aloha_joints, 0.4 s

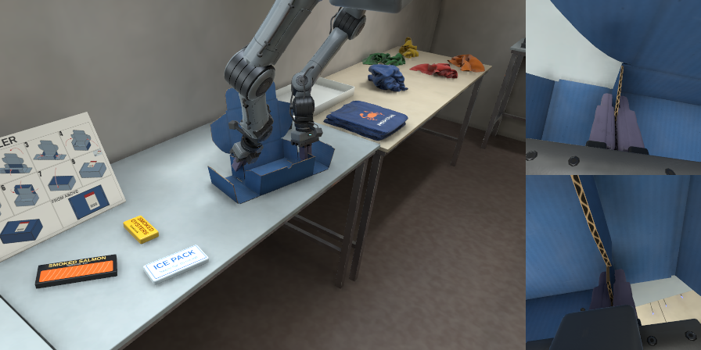R joints 20 31 -86 77 -42 -34 142, 177 -146 39, -18 9 -98, -45 -89 0, 6. L joints 29 18 -101 67 5 -36 -106, 366 33 56, 44 -22 -87, -44 -90 0, 6. Torso joints 762. Base. Camera -240 1241 818, 34 -79 -51, -91 -42 5
[0.504, 0.319, -1.761, 1.165, 0.084, -0.629, -1.857, 0.07, 0.355, 0.532, -1.495, 1.336, -0.725, -0.596, 2.473, 0.07, 0.762, 0.000, 0.000, 0.000]

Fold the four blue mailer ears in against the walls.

[0.446, 0.305, -1.907, 1.078, 0.454, -0.502, -1.937, 0.00, 0.350, 0.529, -1.499, 1.327, -0.709, -0.604, 2.472, 0.00, 0.762, 0.000, 0.000, 0.000]
